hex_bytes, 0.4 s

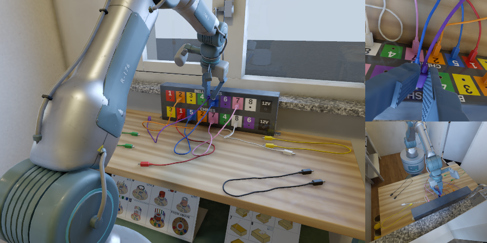R 89 306 941, -1 93 36, -88 -18 44, 10. Base. Camera 460, -1 40 91, 100 3 0

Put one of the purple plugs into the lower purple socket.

7CE2B777F800801762FFF800800800
